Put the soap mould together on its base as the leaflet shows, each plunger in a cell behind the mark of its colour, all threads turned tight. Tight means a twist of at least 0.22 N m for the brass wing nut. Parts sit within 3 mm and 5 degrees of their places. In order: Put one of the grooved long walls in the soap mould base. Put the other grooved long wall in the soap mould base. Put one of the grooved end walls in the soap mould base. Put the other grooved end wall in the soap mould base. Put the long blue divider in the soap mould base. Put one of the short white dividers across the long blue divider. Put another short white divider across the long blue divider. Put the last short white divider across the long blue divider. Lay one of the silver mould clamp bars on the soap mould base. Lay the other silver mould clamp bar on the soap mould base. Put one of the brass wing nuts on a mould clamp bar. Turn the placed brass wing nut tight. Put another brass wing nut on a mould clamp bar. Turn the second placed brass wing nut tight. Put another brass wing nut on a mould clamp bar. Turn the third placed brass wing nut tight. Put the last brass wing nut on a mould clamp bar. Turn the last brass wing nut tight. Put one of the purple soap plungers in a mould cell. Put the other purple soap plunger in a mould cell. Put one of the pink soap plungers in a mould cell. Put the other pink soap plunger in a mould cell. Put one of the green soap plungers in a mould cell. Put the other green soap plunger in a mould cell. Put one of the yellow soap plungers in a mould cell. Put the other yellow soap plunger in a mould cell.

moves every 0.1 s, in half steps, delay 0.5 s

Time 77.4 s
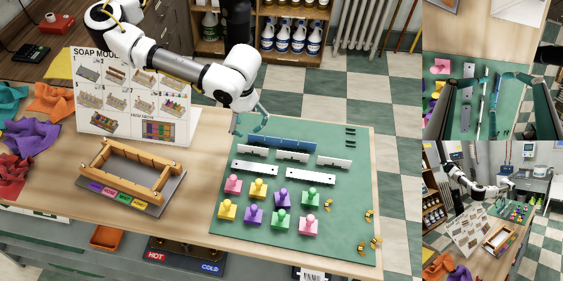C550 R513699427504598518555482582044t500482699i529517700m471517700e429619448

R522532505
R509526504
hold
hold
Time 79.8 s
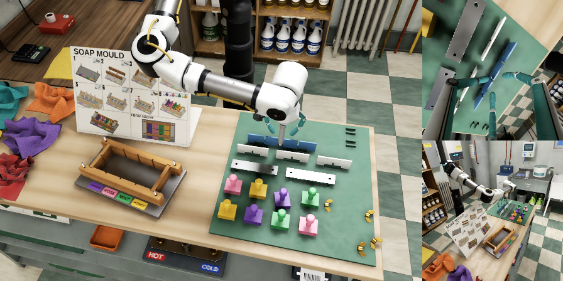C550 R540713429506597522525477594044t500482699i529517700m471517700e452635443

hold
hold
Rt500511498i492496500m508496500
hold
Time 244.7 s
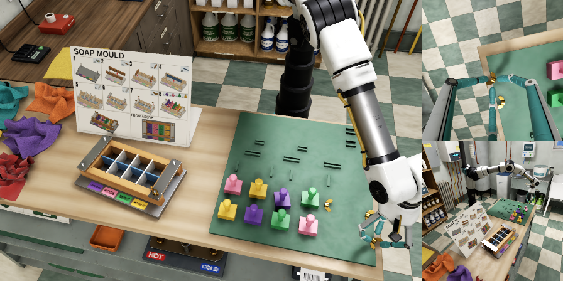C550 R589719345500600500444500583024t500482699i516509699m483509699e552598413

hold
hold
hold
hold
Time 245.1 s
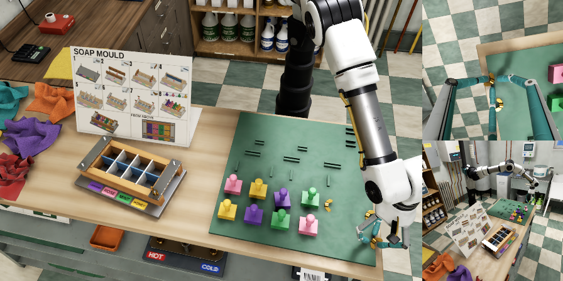C550 R589722345500600501441499581024t500482699i516509699m483509699e554598414

Rt500506501i494496500m507496500
hold
Rt500507500
Rt500505500m502499500
Rt500506499i498499500m503499500
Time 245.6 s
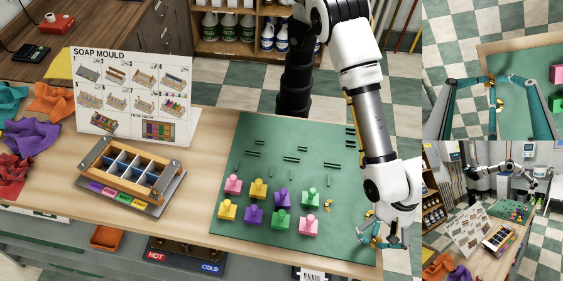C550 R589722345500600500441500581024t500482699i516509699m483509699e557597414

Rt500508498i496498499m505498499
Rt500509497i495497499m506497498
Rt500510497i494495499m506495498
Rt500509497i493493498m507492497
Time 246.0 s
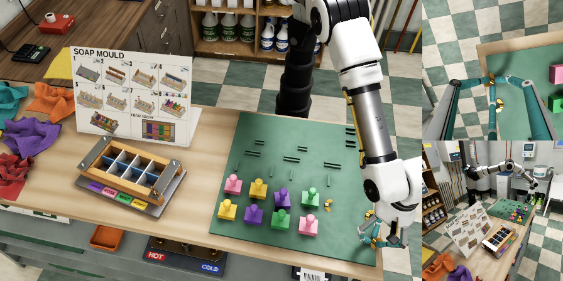C550 R589722345500600500441500581012t500488700i511506700m489506700e557597414

Rt500508497i492491496m507490496
hold
hold
hold
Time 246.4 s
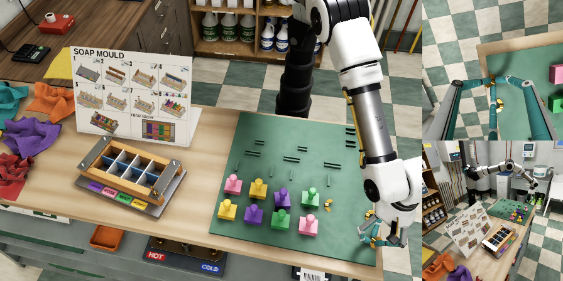C550 R589722345500600500441500581010t500491700i511507700m490508700e557597414

R498490504
R496484505e488506497
R486478507e470500498
R474476510e458498497
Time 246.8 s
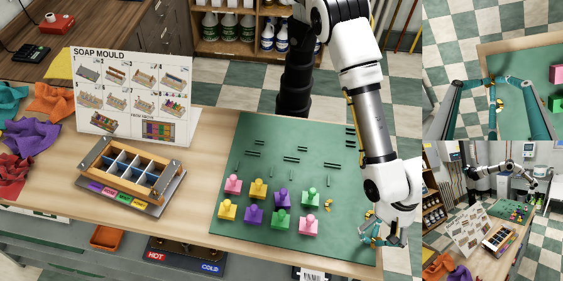C550 R589722345500600500441500581009t500491700i510506700m489506700e557597414

R459484513e445502496
R454494515
R461508514500498500500
R476514509
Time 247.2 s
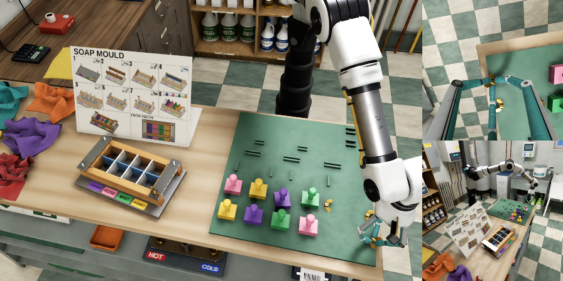C550 R589722345500600500441500581009t500491700i510506700m489505700e557597414

R489512506
R496508505
hold
R498500504
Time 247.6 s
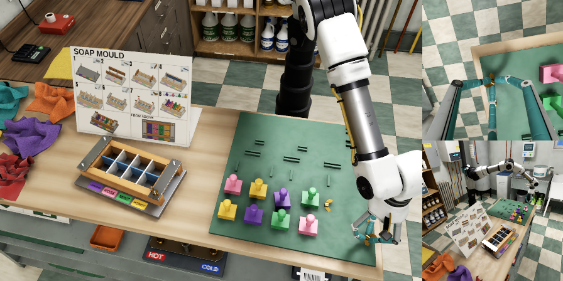C550 R584720347500600500441500581009t500491700i510506700m489505700e549595414

hold
hold
R500496504
hold
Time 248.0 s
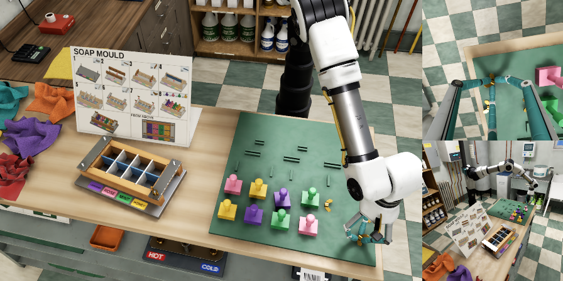C550 R581722347500600500441500580009t500491700i510506700m489505700e547596414

Rt500501500i499500500m501500500
Rt500501500i499500500
Rt500500499i501500500m499500500
Rt500499500
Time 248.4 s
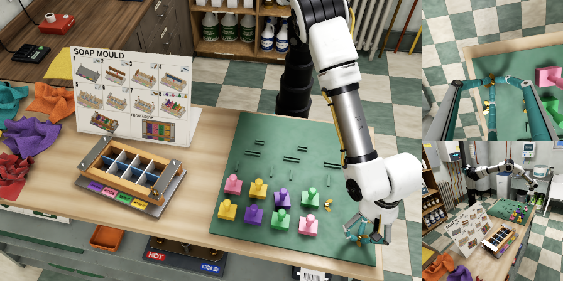C550 R580722347500600500441500580009t500491700i510506700m489505700e547596414

Rt500498500i502500500m498500500
Rt500498500i502501500m498501500
R497498507t500494500i504503500m496503500
R493498512t500493499i504503499m496503499
R490496518m498502499
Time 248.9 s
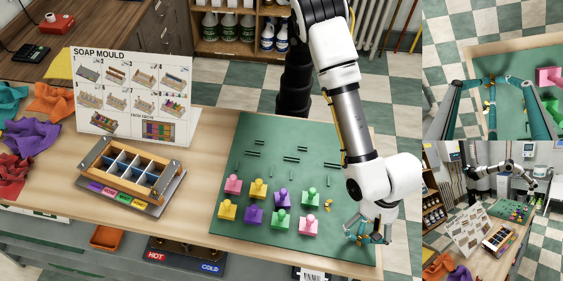C550 R580722347500600500441500580012t500490700i511507701m488507700e547596414

R487494520
R486492522
R486490522t500501500
R486486522
